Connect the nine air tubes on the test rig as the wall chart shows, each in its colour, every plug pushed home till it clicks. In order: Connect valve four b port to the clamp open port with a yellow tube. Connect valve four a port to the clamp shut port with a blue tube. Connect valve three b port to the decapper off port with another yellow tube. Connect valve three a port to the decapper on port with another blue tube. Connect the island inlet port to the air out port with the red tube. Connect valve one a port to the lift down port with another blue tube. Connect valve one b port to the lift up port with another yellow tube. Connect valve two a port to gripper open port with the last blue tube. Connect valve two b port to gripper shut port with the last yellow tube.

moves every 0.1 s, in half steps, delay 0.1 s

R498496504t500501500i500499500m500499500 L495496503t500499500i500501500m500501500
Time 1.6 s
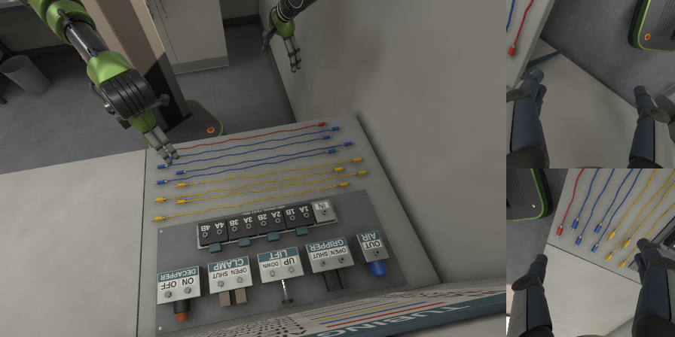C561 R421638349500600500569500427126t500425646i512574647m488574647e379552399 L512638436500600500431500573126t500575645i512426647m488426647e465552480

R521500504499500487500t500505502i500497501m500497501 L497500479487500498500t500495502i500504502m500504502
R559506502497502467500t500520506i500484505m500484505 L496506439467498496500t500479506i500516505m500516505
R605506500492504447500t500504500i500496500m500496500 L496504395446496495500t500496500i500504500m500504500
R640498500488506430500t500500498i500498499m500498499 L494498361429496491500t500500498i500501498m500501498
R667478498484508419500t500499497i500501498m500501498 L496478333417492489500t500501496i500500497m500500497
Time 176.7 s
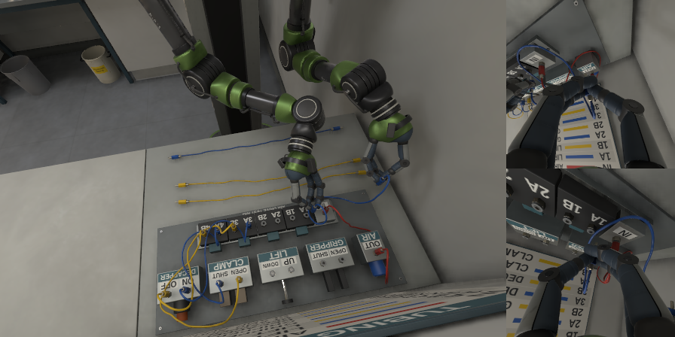C561 R525656306525571434576528559000t500497642i512499643m488514647e452626400 L569639319498572430592474470000t500504642i512501643m488487647e526636438

R481510495
R481504495
R485500495
hold
hold
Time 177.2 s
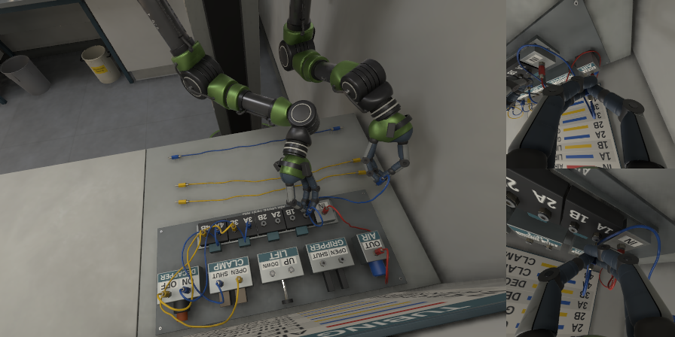C561 R522657305525571434576528559000t500497642i512499643m488514647e450626401 L569639319498572430592474470000t500504642i512501643m488487647e526636438

R497498502
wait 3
R498502501
R498504501
R498508501
R497512502
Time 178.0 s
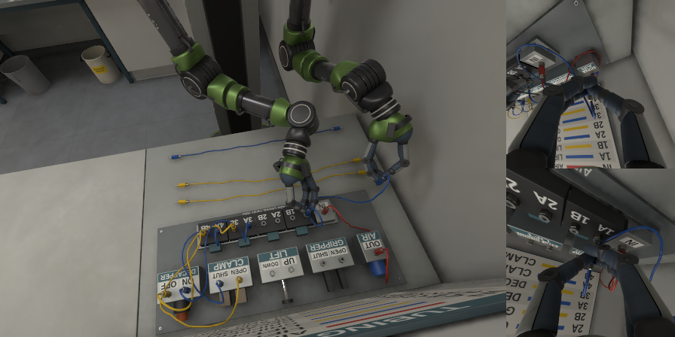C561 R522658305525571434576528559000t500497642i512499643m488514647e450627401 L569639319498572430592474470000t500504642i512501643m488487647e526636438

R497514502
R497514502
R497514502t500514492i500492495m500482492
R498514501t500517490i500489494m500479491
R498512501501500502500t500521487i500486492m500476489
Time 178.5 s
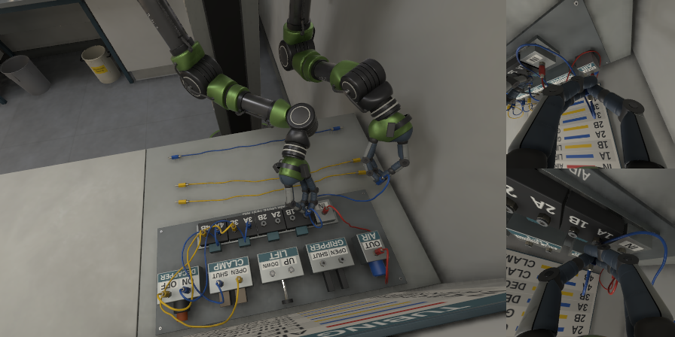C561 R522659305525570434576528559000t500497642i512499643m488513647e450627401 L569639319498572430592474470000t500504642i512501643m488487647e526636438

Rt500524484i500484490m500473487
Rt500527480i500482488m500471484
Rt500529477i500480486m500468482
Ri500481487
Rt500529478
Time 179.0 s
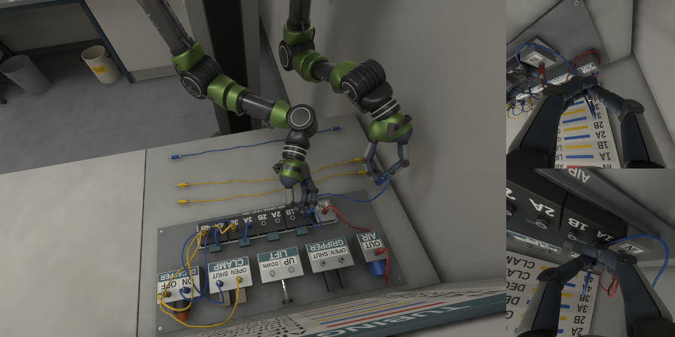C561 R522660305525571434576529559000t500497642i512496642m488513646e450627401 L569639319498572430592474470000t500504642i512501643m488487647e526636438

hold
Rt500525482i500484490m500472486
Rt500511493i500493496m500488495
R498502501t500499500i500501500m500501500
R498500501t500498500i500501500m500502500
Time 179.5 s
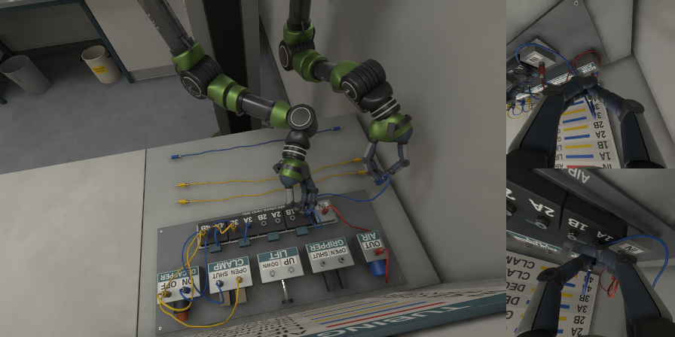C561 R522660305525571434576529559000t500496642i512498643m488513646e450627401 L569639319498572430592474470000t500504642i512501643m488487647e526636438

R498498501t500497500i500502499m500503500
R500490500508500502500t500496500i500502499m500504500
R502482499517500506500t500493502i500511502m500505500
R501474495527500510500t500491503i500514503m500502500
R502470492534500514500i500512503m500497500
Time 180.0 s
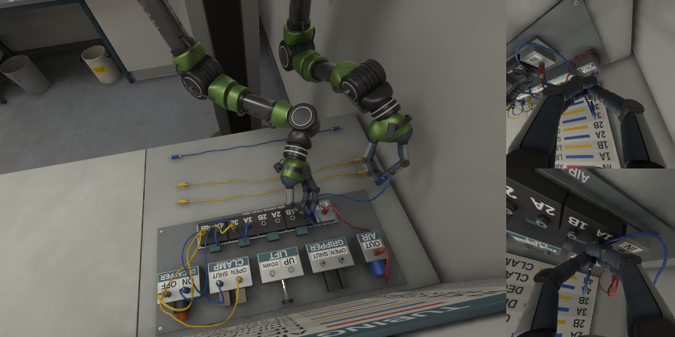C561 R523659305523576439575526561007t500489643i512507644m488519647e452625399 L569639319498572430592474470000t500504642i512501643m488487647e526636438

R499474491533500513500t500496502m500495500
R498482492527500510500m500496500
R498490497i500501501
R497494499i500501501
R496496500503500501500 L497498502
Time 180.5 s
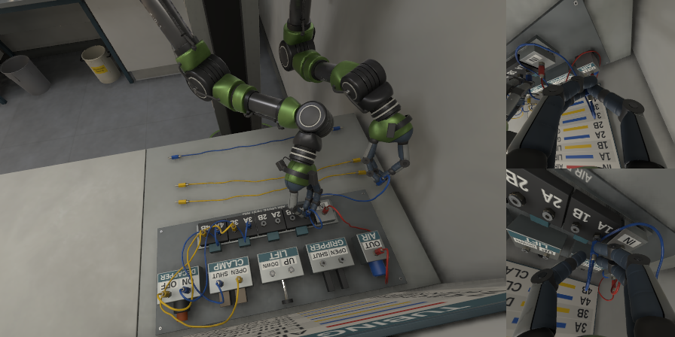C561 R523656304518586452573521565012t500485645i512513646m488515647e457621393 L570639319498572430592474470000t500504642i512501643m488487647e526636438

Rt500502500i500499500m500497500
Rt500504500i500496500m500495500
R498498501t500504500m500495500
Rt500504500i500496500m500499499
Rt500504500i500495500m500500499
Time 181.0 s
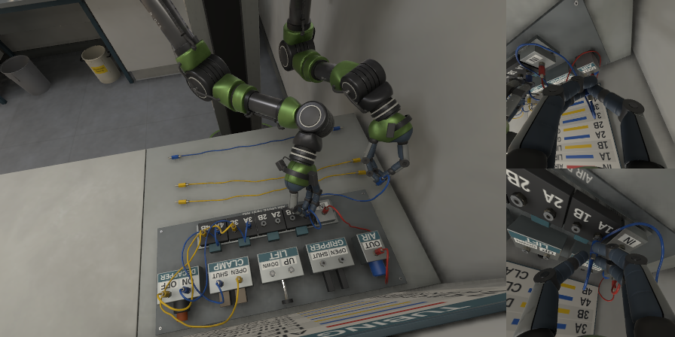C561 R523656304517587453573520565005t500489645i512510646m488512647e457621393 L569639319498572430592474470000t500504642i512501643m488487647e526636438

Rt500504500
Rt500504500i500501500
Rt500504498i500496498m500496499
Rt500504498i500495498
R498504501t500505497i500493497m500493498
R497512502t500505498i500492498m500493498
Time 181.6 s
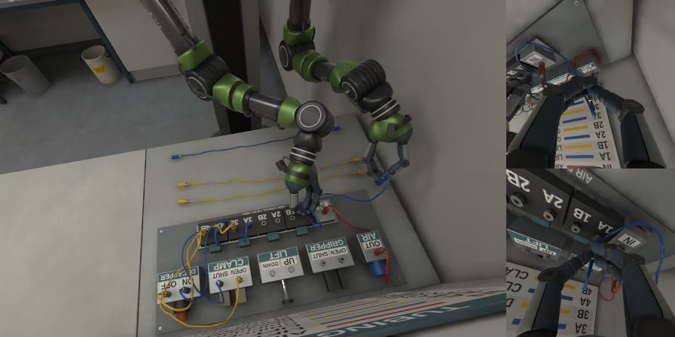C561 R523656304517587453573520565000t500493645i512509647m488512646e457621393 L569639319498572430592474470000t500504642i512501643m488487647e526636438

R495522503t500506497i500492497
R495532503t500507497m500493498
R493536504t500508496i500495498m500492497
R493538504t500509496
R491540505t500504499i500499500m500496499
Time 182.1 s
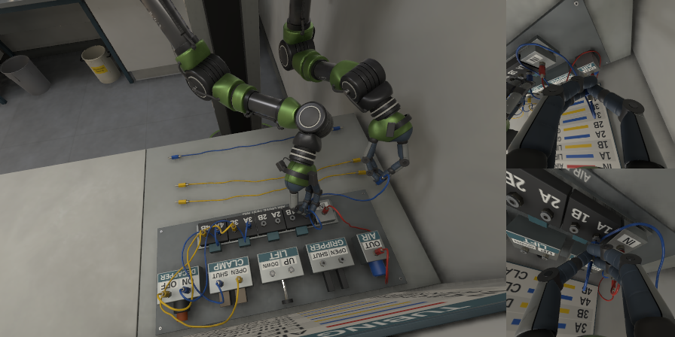C561 R523657304519586452574520564000t500494644i512503645m488510645e457621393 L569638319498571430592474470000t500504642i512501643m488487647e526636438

R490542503t500503500i500501501m500497500
hold
hold
R492530502
R494520501
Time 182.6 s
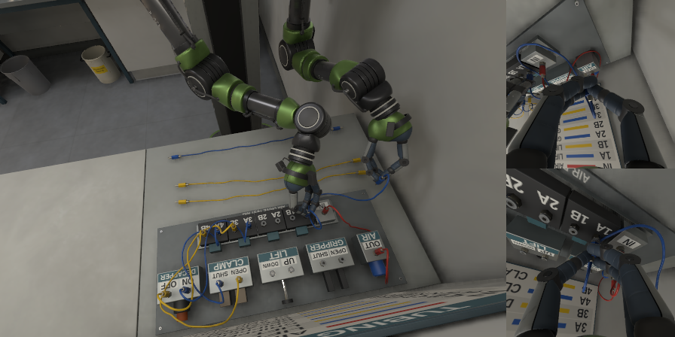C561 R523657304519585451574520564000t500493644i512503645m488510645e456621393 L569638319498571430592474470000t500504642i512501643m488487647e526636438

R494516501
hold
hold
hold
R494510501
R496502500t500502499i500501500m500497500
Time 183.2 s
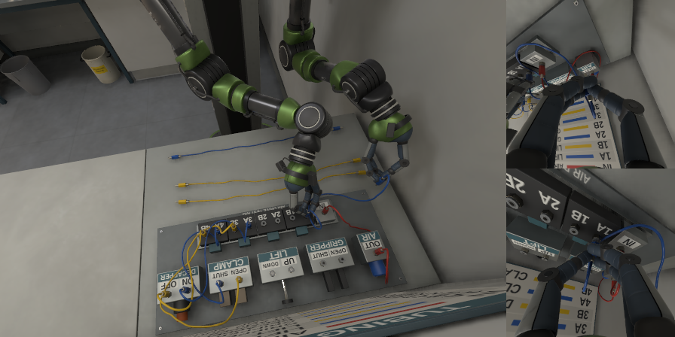C561 R523657304518586452574520565000t500493645i512504646m488511646e457621393 L569639319498572430592474470000t500504642i512501643m488487647e526636438

R496496500t500495500i500507500m500502500
R497494499t500490501i500511501m500505501
R497494499t500489501i500511501m500505500
Ri500510502m500505501
Rt500497500i500509501m500503500
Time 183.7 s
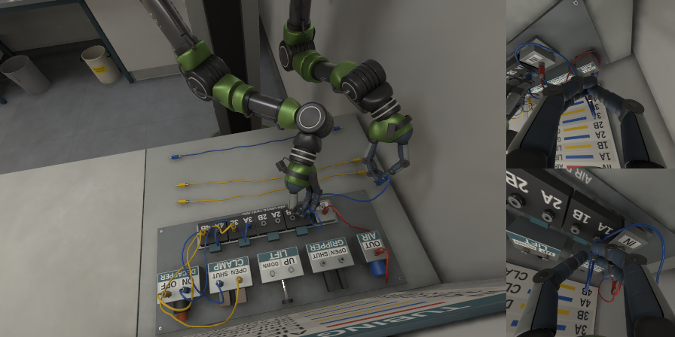C561 R523656304517587453573520565013t500484645i512512646m488516646e457621393 L569639319498572430592474470000t500504642i512501643m488487647e526636438

Ri500503500m500501500
hold
Ri500499500
Rt500502500m500499500
Rt500506498i500496499m500495499
Rt500505500i500495500m500495500
hold
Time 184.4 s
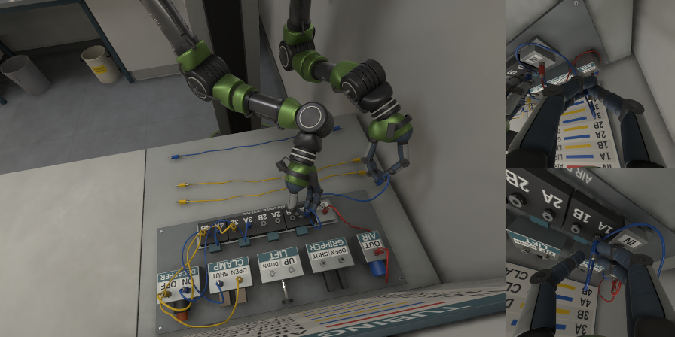C561 R523656304517587453573520565015t500484645i512517646m488516646e457621393 L569639319498572430592474470000t500504642i512501643m488487647e526636438

Rt500502501i500496500m500496500
Rt500504500i500496500m500495500
Rt500504500i500496500m500495500
Rt500505500i500501500m500499500
Rt500504500i500501500m500501499
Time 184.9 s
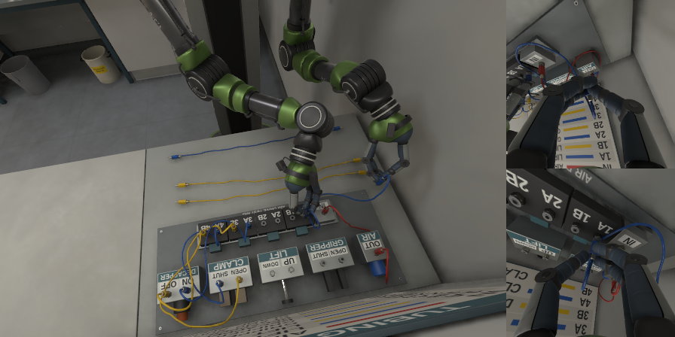C561 R523656304517587453573520565003t500491645i512511647m488510647e457621393 L569639319498572430592474470000t500504642i512501643m488487647e526636438

Rt500508496i500493497m500492496
R497500502t500519488i500482492m500480491
Rt500527481i500474487m500473486
Rt500523485i500478489m500478489
Rt500524484i500476488m500475488
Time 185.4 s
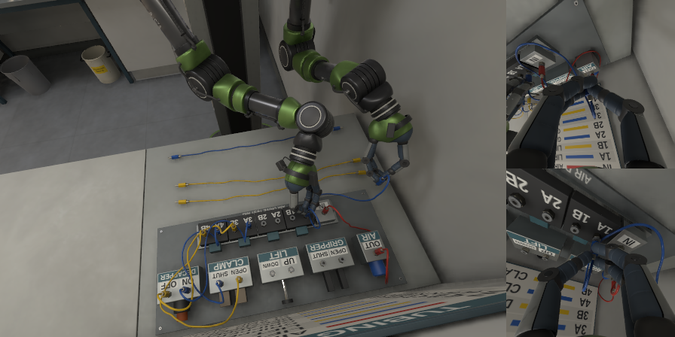C561 R523656304518587454573520565000t500495643i512510646m488510646e457621393 L569639319498572430592474470000t500504642i512501643m488487647e526636438

Rt500526482i500475487m500473486
Rt500526482m500470484
hold
hold
R497506502t500525482
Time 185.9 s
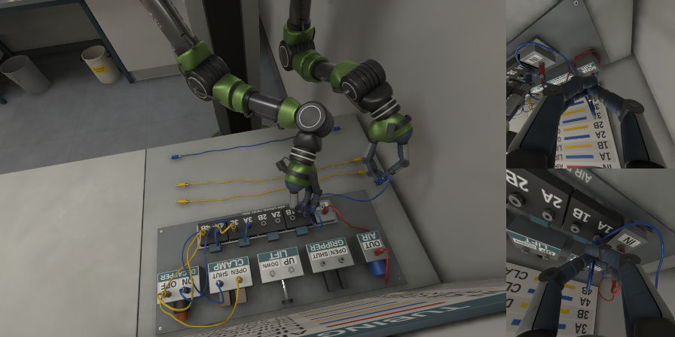C561 R523656304518587453573520565000t500498642i512500643m488511647e457621393 L569639319498572430592474470000t500504642i512501643m488487647e526636438

R497514502
R496524505
R494536506
R491546505
R489554504
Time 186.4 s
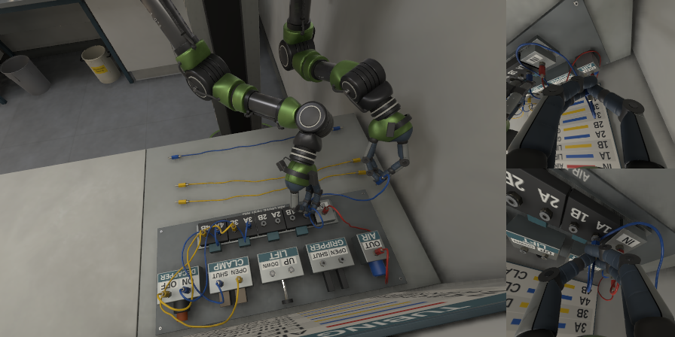C561 R523657304519585452574520564000t500498641i512500643m488511646e457621393 L569638319498571430592474470000t500504642i512501643m488487647e526636438

R489558504
R489560504
hold
R490550503
R492532502
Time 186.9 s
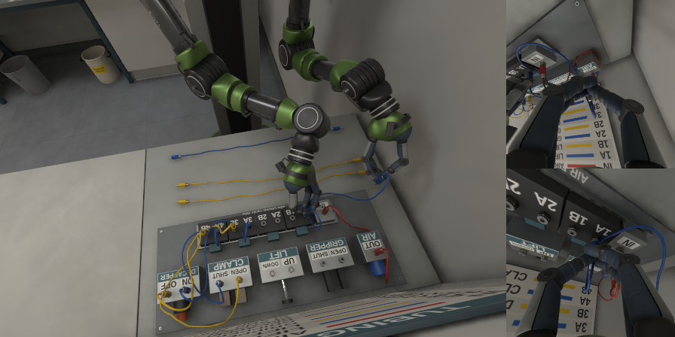C561 R523658304520585451574519564000t500497641i512500642m488510645e456621394 L569638320498571430592474470000t500504642i512501643m488487647e526636438

R494516501
R494512501
hold
hold
hold
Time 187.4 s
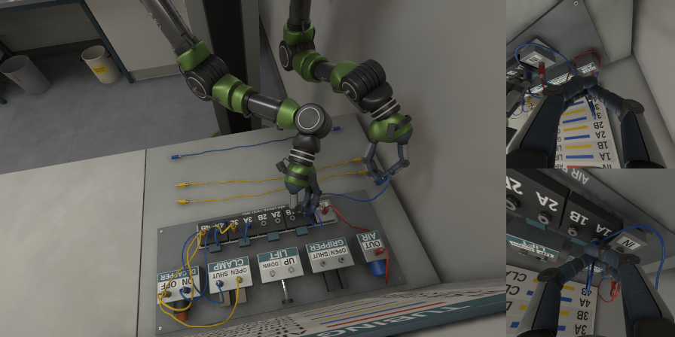C561 R523658304519586452574519565000t500497641i512500642m488510646e456621393 L569639319498572430592474470000t500504642i512501643m488487647e526636438

R494508501t500525483
R493502504t500516490i500492495m500479490
R492496507t500498500i500507501m500495497 L498498501
R489488513t500485504i500517504m500507500 L497494499
R487464524t500483505i500517504m500508501 L499486494
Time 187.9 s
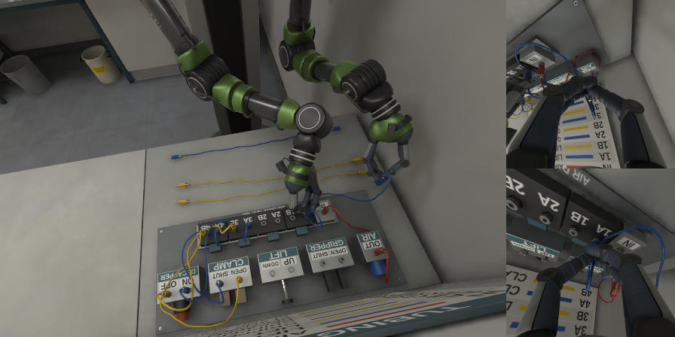C561 R523657304518586453574520565000t500495641i512503643m488511646e457621393 L570639319498572430592474470000t500504642i512501643m488487647e526636438

R484436533t500483504m500508500 L500476484
R482406536501498502500t500493502 L503468470
R477390535503496505500t500499500m500501500 L506466455
R463394527510490513500 L502472441500498500500
R442410520518482522500 L493478430500496500500
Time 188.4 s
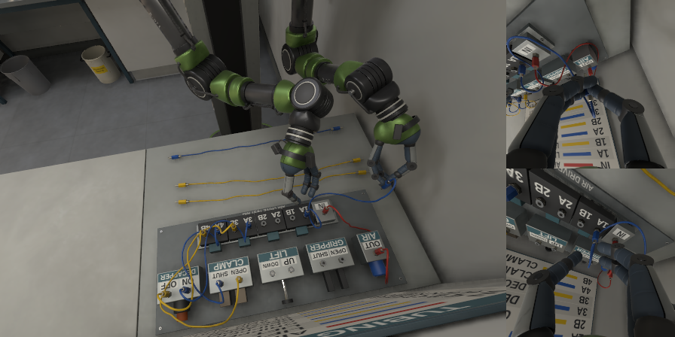C561 R519640311516588455572521567022t500480646i512518647m488519646e455623395 L570633312498572430592474470000t500504642i512501643m488487647e529635430

R416440515527472533500 L471486424500494500500
R390466514534462541500 L447490422498494501500
R368486516539450549500 L419494427498494501500
R349494520543440556500 L398496435500492500500
R334496522543430560500 L375498447500492500500
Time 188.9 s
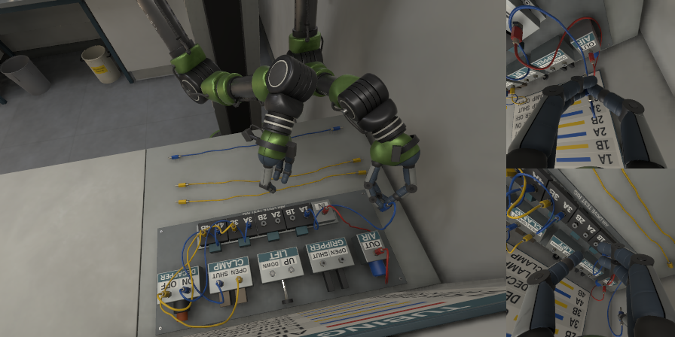C561 R497633315499598479544519588021t500480645i512518647m488519647e450624393 L560632297500572430593474474000t500504642i512501643m488487647e529633418

R322498525541424564500 L359498459500490500500
R315498526537418566500 L348498467500490500500
R312500528534414566500 L343498470500490500500
R313500530529412564500 L342498466500490500500
R316500531524412563500 L346498457500490500500
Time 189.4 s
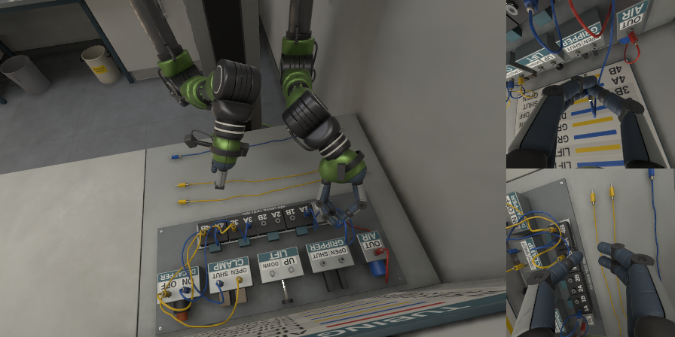C561 R464633320467594494491503600021t500480645i512518647m488519647e438629396 L534632290505572430595474480000t500504642i512501643m488487647e523631412

R325500530517414560500 L357496443500490500500
R335502528513420557500 L369498434500492500500
R355506526507428551500 L388496429498492501500
R374516524503440547500 L409498429498492501500
R403536521500454542500 L434502437t500487493i500508496m500518492
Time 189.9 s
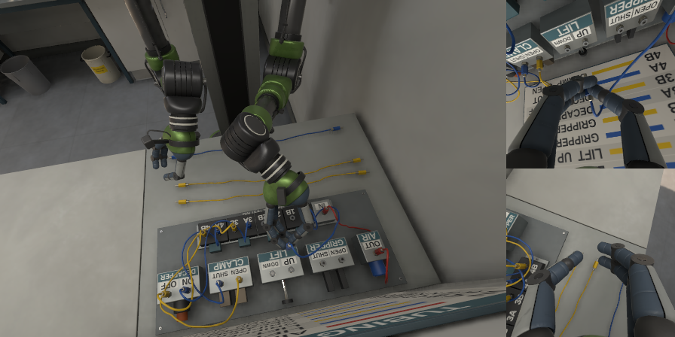C561 R430634325440577477443479579021t500480645i512518647m488519647e421635413 L507632278510572431596474487000t500504642i512501643m488487647e511624398

R426554516498468536500 L458512448500496500500t500489495i500507497m500517493
R456568512498480524500 L478530467500496500500t500487493i500508496m500518492
R476570507 L491548482t500489495i500506497m500517493
R493556504499494505500 L499562494t500488494
R499536503 L502570499
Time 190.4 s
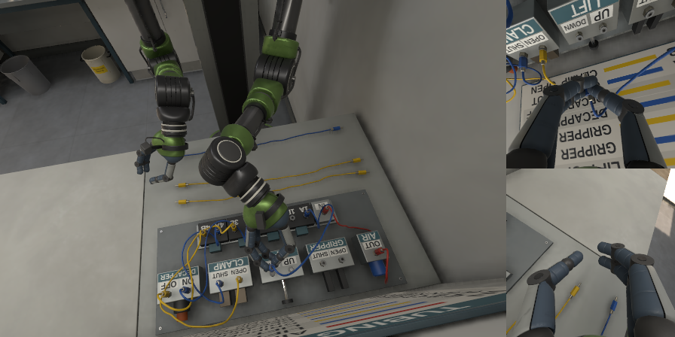C561 R417646327432564464434468567021t500480645i512518647m488519647e412635433 L499638269512571431596474490000t500504642i512501643m488487647e505617389

L502562503i500507496
L502550503
L502530503
hold
hold
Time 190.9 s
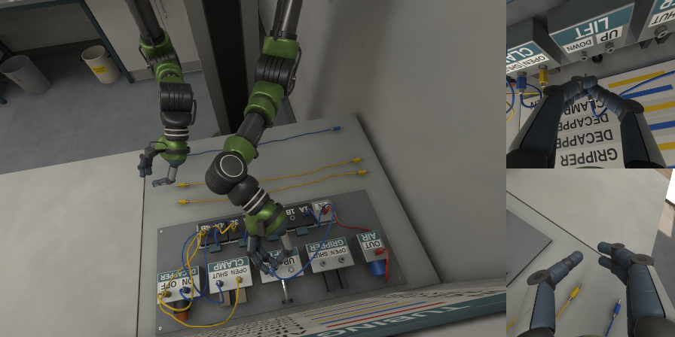C561 R417648327432564463433468567021t500480645i512518647m488519647e411635434 L500648269512571431596474490000t500504642i512501643m488487647e506618390

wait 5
R504498502 L504498502
hold
hold
hold
hold
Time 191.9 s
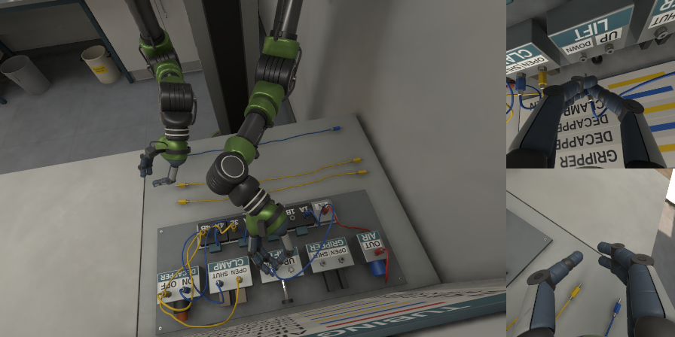C561 R417648327432564463433468567021t500480645i512518647m488519647e411635434 L500648269512571431596474490000t500504642i512501643m488487647e506618390

L503510501499502498500
L504522502500504496500
L504528502
L504526502
L501520502499502498500
L502518503
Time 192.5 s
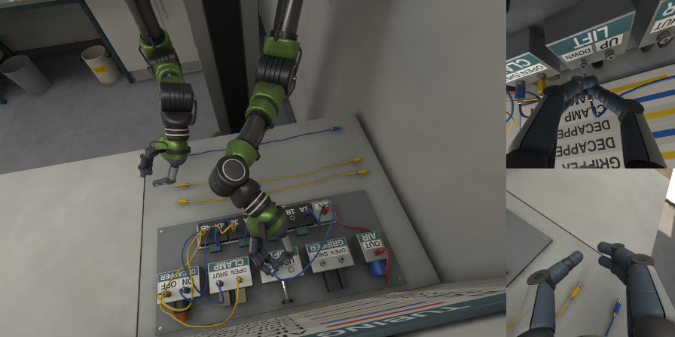C561 R418648327432564463433468567021t500480645i512518647m488519647e411635434 L500652269512571431595472488000t500504642i512501643m488487647e506619391

L502516503
L501514502
L501514502
L501514502
L502512503
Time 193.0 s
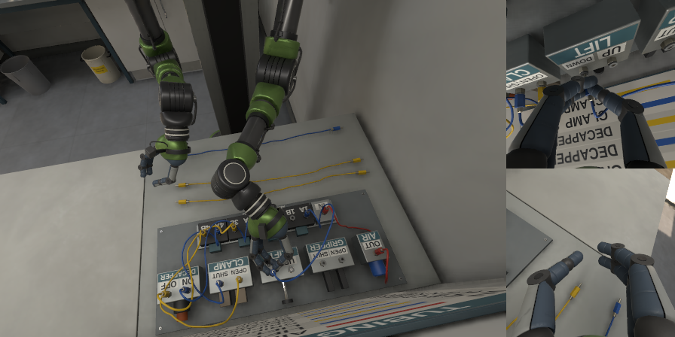C561 R417648327432564463433468567021t500480645i512518647m488519647e411635434 L500655269512571430595472488000t500504642i512501643m488487647e506619391

R501500502 L502514503t500485492i500509495m500520491
Lt500481489i500512493m500523489
Lt500478486i500515491m500526487
Lt500475483i500517489m500528485
Lt500472479i500519487m500531483
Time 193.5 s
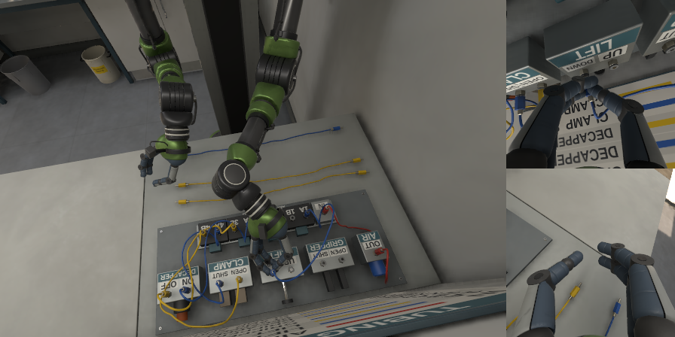C561 R417648327432564463433468567021t500480645i512518647m488519647e411635434 L500657269512570430595472488000t500504642i512503643m488487647e506619391

Lt500471478i500519486m500532482
Li500519487
hold
Lt500476484i500515491m500527487
Lt500490495i500506497m500511496
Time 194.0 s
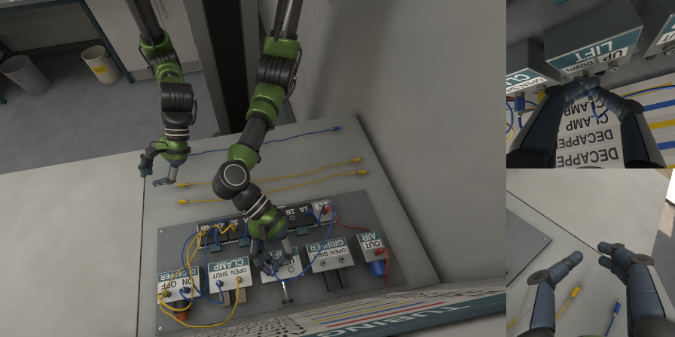C561 R418648327432564463433468567021t500480645i512518647m488519647e411635434 L501657269512570430595471488000t500504642i512504642m488487647e506619391

L501502502t500501500i500499500m500499500
L499500503t500502500i500499499m500498500
L501498502503500501500t500503500i500498499m500497500
L500490500510500501500t500504500i500497499m500496500
L500480496519500505500t500506502i500489502m500496500
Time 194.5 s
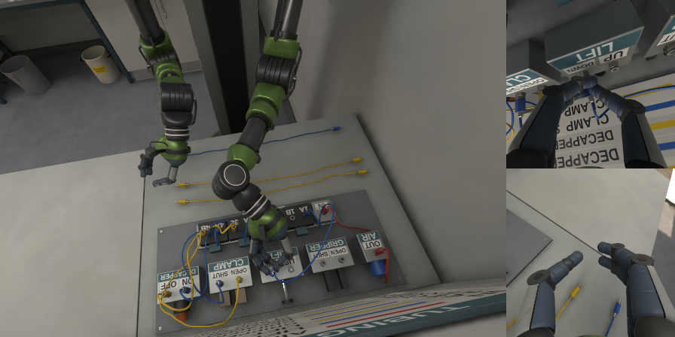C561 R417648327432564463433468567021t500480645i512518647m488519647e411635434 L500657269512571431595472488000t500506642i512501643m488485647e506619391

L500472493529500506500t500508503i500487503m500498500
L502468492536500506500t500506503m500503500
L505474492534500506500t500504502i500494502
L507480496526500505500
L504488500516500504500i500498501
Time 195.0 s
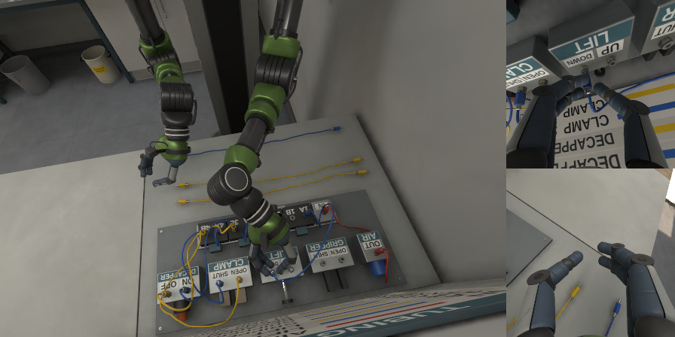C561 R417648327432564463433468567021t500480645i512518647m488519647e411635434 L501653267510584446596478483010t500514645i512488645m488485647e505612382

Li500498501
hold
Lt500497500i500502500m500504499
Lt500496500i500505500m500506499
Lt500496500m500506500
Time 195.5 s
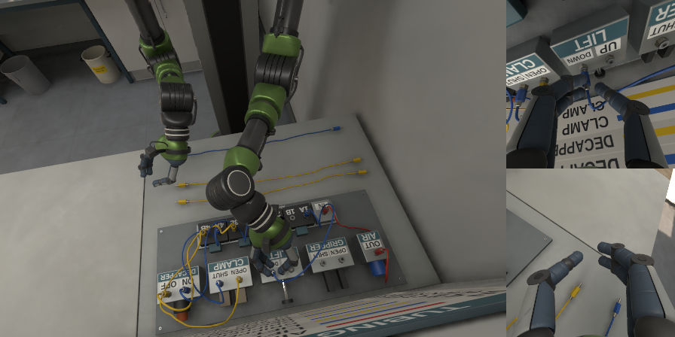C561 R417648327432564463433468567021t500480645i512518647m488519647e411635434 L501652267508587451596480482011t500514645i512486646m488486647e505611381

Lt500495500i500504500m500501500
Lt500496500i500505500m500499500
Lt500495500i500505500
L503500501t500497499i500503499m500504499
L504508502t500496498i500504498m500506498
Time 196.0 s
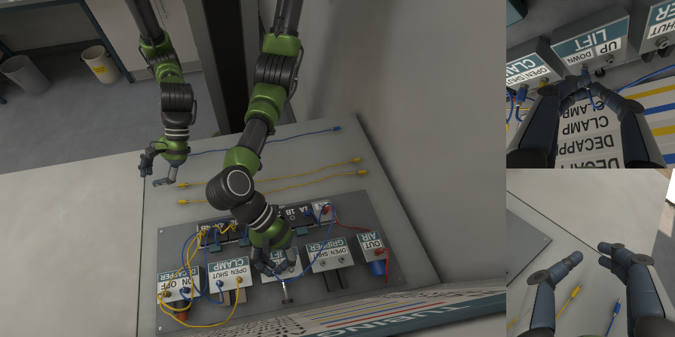C561 R417648327432564463433468567021t500480645i512518647m488519647e411635434 L501652267508587451596480482000t500507646i512492647m488488647e505611381

L504516502t500495497i500505497m500508498
L503526505t500495498
L502536508t500494498i500503499m500508498
L502544508502500499500t500493497i500503499m500508497
L503552510i500504499m500508498
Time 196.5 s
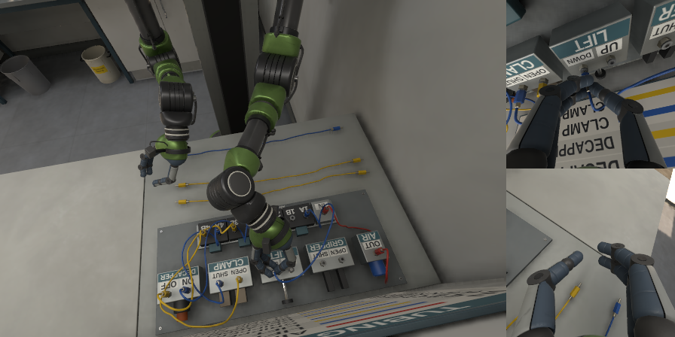C561 R417648327432564463433468567021t500480645i512518647m488519647e411635434 L501653267508586449596480482000t500507645i512496645m488490646e505611381

L506554510t500491496m500509497
L507550508i500504498
Lt500489495i500504498m500510497
Li500504498
L509530507
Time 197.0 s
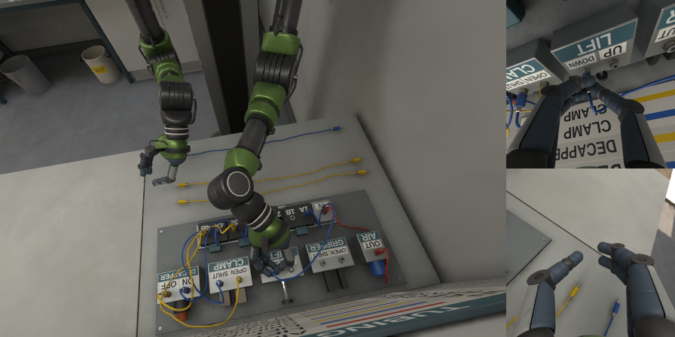C561 R417648328432564463433468567021t500480645i512518647m488519647e411635434 L500655267508585448596480482000t500507644i512498644m488491645e505611381

L508512505t500491497i500502499m500508499
L508508505t500493498i500501500m500507499
L508508505t500492497m500508498
Lt500491497i500503499m500509498
Lt500491496i500504498m500510497
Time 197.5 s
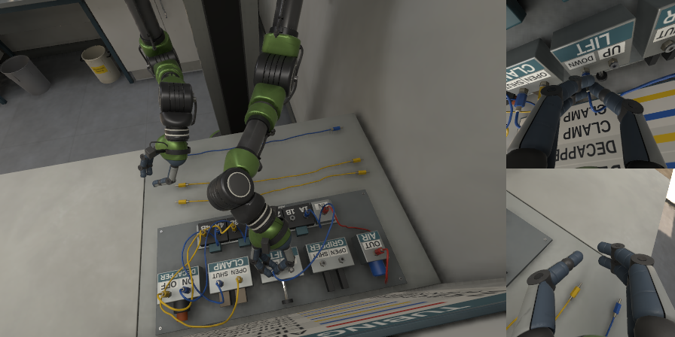C561 R417648327432564463433468567021t500480645i512518647m488519647e411635434 L500655267508586450596480482000t500506644i512497645m488490646e505611381

Lt500490496m500511497
Lt500490495i500505497m500512496
L505508504t500491496i500503498m500510497
L505506504t500500498i500496500m500504498
L506500506t500510501i500487502m500496500
L504498511t500514501i500485502m500492500
L502482520t500514502m500492501
L498458532t500507501m500493500
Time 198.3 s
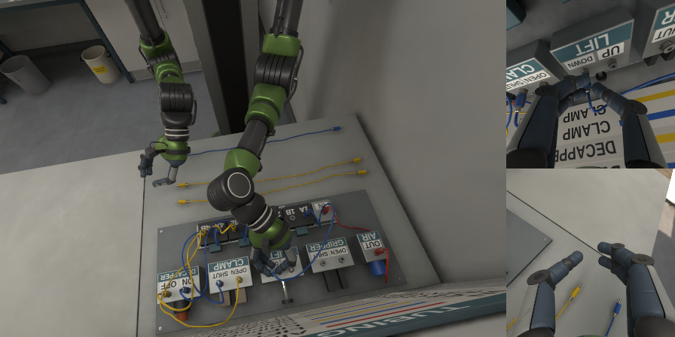C561 R417648327432564463433468567021t500480645i512518647m488519647e411635434 L501655268509587451596480482013t500516645i512486646m488484646e505612382

L496428537m500497500
L500404542503502498500m500499500
L510396543510508497500m500501500
L525408546521514492500
L548432553532524488500
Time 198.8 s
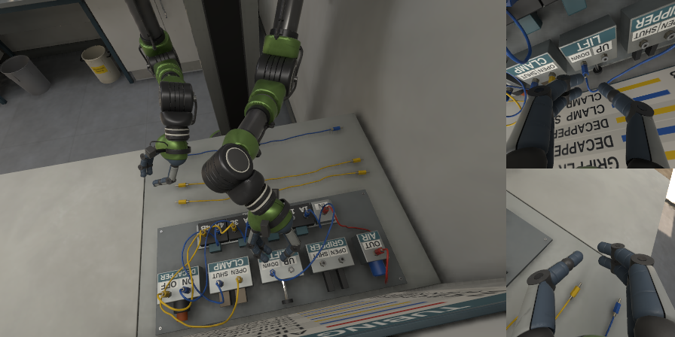C561 R417648327432564463433468567021t500480645i512518647m488519647e411635434 L501641275509587452596479480022t500520646i512482647m488480647e506614385

L570460563543534482500
L587480576552544478500
L602492588561554473500
L615496599565564468500
L625498607567572464500
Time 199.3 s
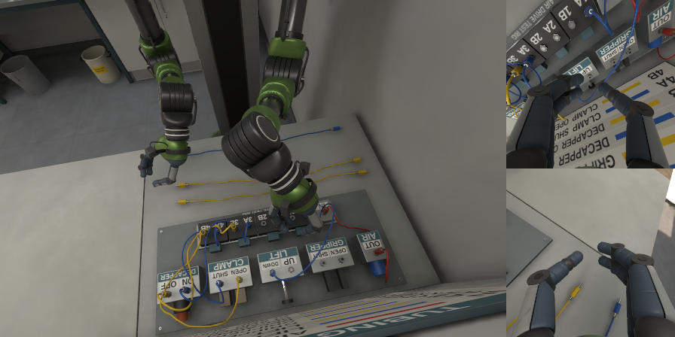C561 R418648327432564463433468567021t500480645i512518647m488519647e411635434 L514633288512597477585478452022t500520646i512482647m488481647e511617386

L631500615568576462500
L633500618567580460500
L635500620564584459500
L632500619559584458500
L625504616554582458500
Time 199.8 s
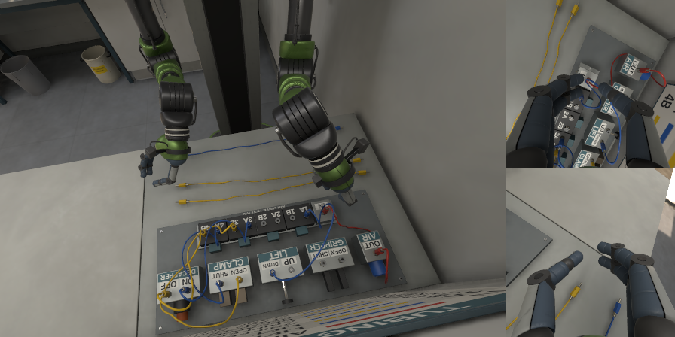C561 R418648327432564463433468567021t500480645i512518647m488519647e411635434 L543633313537592512538497407022t500520646i512482647m488481647e522626399

R503498501500502500500 L618510611547578458500
R514500492500510500500 L607528601541572459500
R536502478501522497500 L594552591532564464500
R560512464500536496500 L577580575526552470500
R576530452501548495500 L559602556519540477500
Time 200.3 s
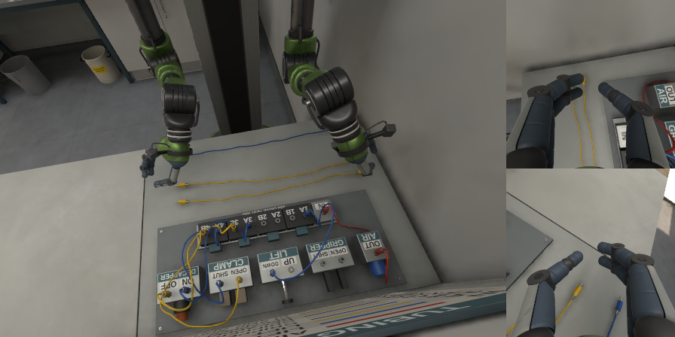C561 R420648325430564468438468572021t500480645i512518647m488519647e414636427 L566638334567574510490522403022t500520646i512482647m488481647e526634424

R578550451501548495500 L540612539513526483500
R564568462500540496500 L521614523
R542574477500526496500 L507602512
R520568490 L501580506
R508550498 L499554505500502500500
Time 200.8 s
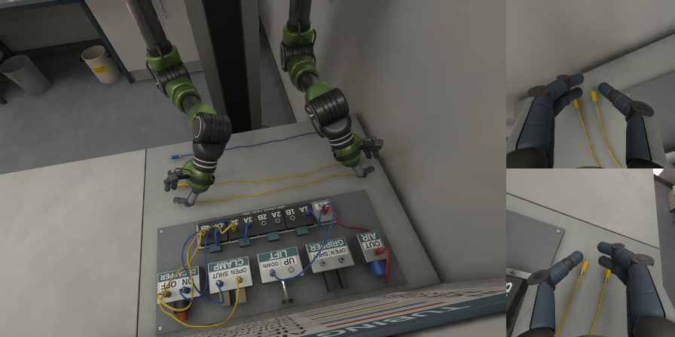C561 R433660318426566489459469586021t500480645i512518647m488519647e423635411 L573660339574567505479530407022t500520646i512482647m488481647e525636437

R500530500 L499530503
hold
R498504501
hold
hold
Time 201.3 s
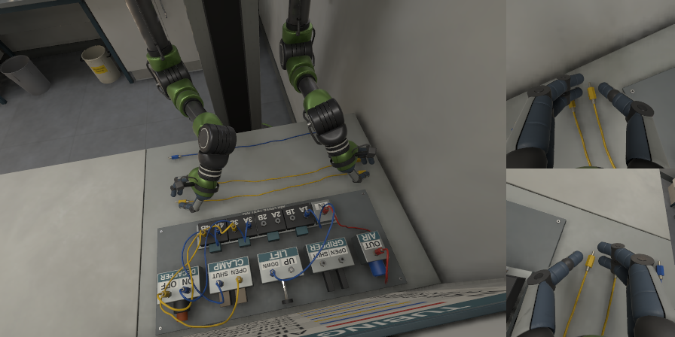C561 R434665317427567489459469586021t500480645i512518647m488519647e423635411 L573665339574567504478530407022t500520646i512482647m488481647e525636438

hold
hold
hold
L497498502
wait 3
R496508505500506500500 L500508504
R495520508498510501500 L501520509500502500500
